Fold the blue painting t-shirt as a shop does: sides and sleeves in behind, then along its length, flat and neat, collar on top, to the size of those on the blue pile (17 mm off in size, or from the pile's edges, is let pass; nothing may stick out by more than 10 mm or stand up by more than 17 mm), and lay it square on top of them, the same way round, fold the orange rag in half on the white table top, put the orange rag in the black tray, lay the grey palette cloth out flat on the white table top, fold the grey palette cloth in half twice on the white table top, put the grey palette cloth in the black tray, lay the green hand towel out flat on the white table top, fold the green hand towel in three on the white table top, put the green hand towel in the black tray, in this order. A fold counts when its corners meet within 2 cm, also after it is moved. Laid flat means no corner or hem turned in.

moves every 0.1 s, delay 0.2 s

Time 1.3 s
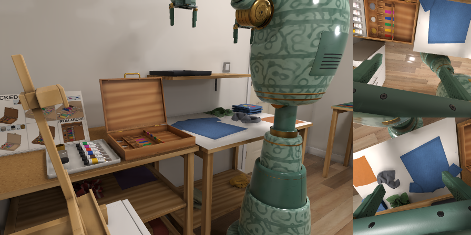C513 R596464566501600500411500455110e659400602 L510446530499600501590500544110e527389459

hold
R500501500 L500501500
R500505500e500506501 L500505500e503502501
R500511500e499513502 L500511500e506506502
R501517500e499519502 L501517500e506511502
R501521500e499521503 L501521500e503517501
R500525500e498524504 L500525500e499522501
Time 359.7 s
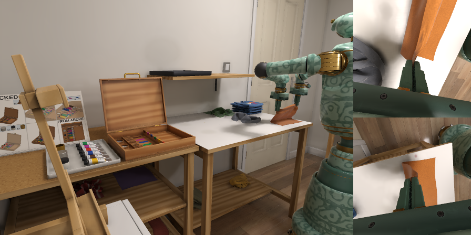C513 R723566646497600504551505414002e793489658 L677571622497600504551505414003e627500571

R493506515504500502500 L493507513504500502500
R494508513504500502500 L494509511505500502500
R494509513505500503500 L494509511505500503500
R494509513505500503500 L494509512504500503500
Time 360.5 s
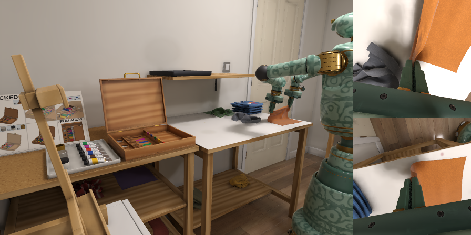C513 R717572658491599514551517415002e790494658 L672576633491599515550517415003e630505573

hold
hold
B499500500
B491500500
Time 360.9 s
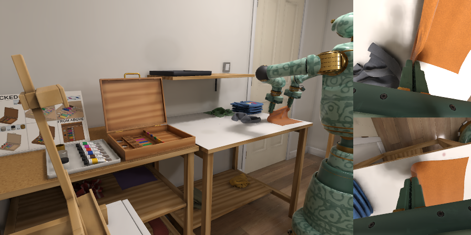C513 R717572658491598515550518415002e790494658 L672576633491598515550518415003e630505573

B477500500
B466500500
B467500500
B478500500
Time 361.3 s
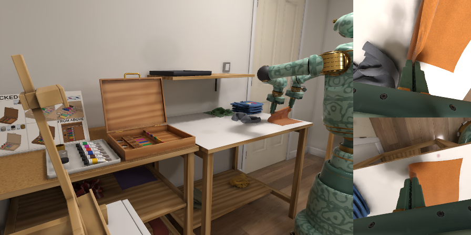C513 R720572654491599515550517415002e792494654 L674577629491599515550517415003e632505569

hold
hold
hold
hold
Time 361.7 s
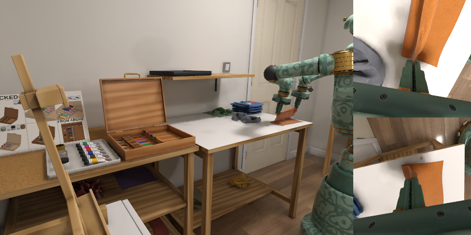C513 R724572646491598515550518415002e797494646 L678576621491598515550518415003e637505560

hold
hold
hold
hold
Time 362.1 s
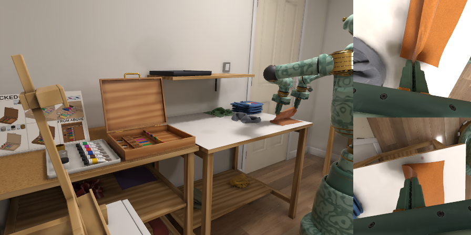C513 R724572646491598515550518415002e797494646 L678576621491598515550518415003e636505561

hold
hold
hold
hold
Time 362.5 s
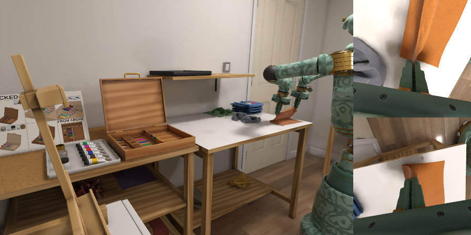C513 R724572646491598515550518415002e797494646 L678576621491598515550518415003e636505561

hold
R501502497505500503500 L501501498505500503500
R502505494509500505500 L501504496509500506500
R503506492511500506500 L501505494511500507500
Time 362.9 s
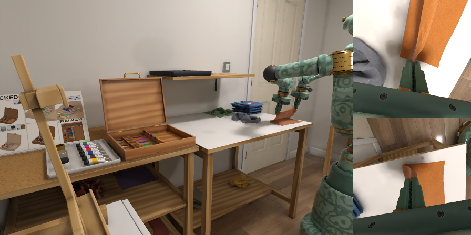C513 R724572647491598516550519416002e797494646 L678576622491598516550518415003e636505561

R503506492511500507500 L501504494511500507500
R503507493511500507500 L501504494511500506500
R503506493511500506500 L502504495511500506500
R503506493511500506500 L502504495511500507500
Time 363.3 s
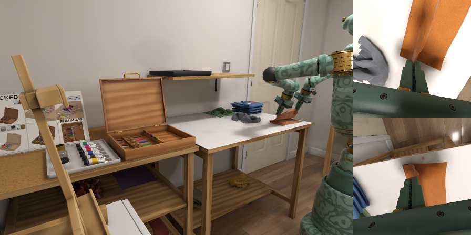C513 R725575644481593531548536420002e800497646 L679578619481593531547536420003e635507559

R503506493511500507500 L502504494511500507500
R503508492511500507500 L502505494511500507500
R504511492511500506500 L503507493511500506500
R504512492511500506500 L503509493511500506500
